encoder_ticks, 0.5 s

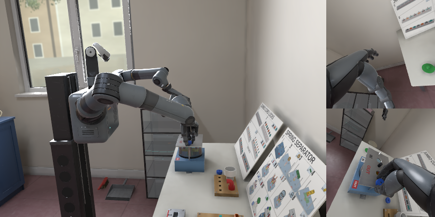R joints 110 80 -121 109 -42 33 133, 509 -116 150, 0 1 -100, 44 90 1, 19, tips 17 28 124, 25 63 124, 6 64 125, -13 42 57. L joints 125 119 -116 127 -103 67 -131, 461 329 213, 0 0 -100, -96 -28 0, 96, tips 17 32 109, 31 -126 110, 6 -127 111, -20 -126 107. Torso joints 580. Base. Camera 479 -1294 573, -7 97 -22, 100 6 -5
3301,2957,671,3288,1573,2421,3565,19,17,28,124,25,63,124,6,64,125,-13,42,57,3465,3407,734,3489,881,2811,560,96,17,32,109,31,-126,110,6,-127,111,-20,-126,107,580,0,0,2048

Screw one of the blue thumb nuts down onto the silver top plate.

3450,2935,525,3338,1450,2313,3862,4,19,44,119,24,56,122,6,56,122,-13,41,58,3464,3409,732,3491,878,2809,561,96,17,32,110,31,-125,110,6,-127,112,-20,-126,107,581,0,0,2048
